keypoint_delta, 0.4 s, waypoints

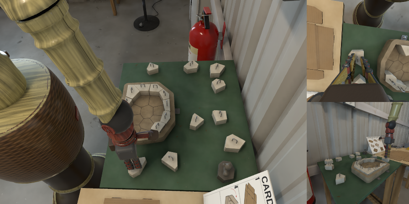R -132 721 300, -1 100 0, -12 -1 99, 18. Base. Camera 780, -7 80 60, 100 9 0

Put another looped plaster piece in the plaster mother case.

R500507499498499518502499483 B500500500
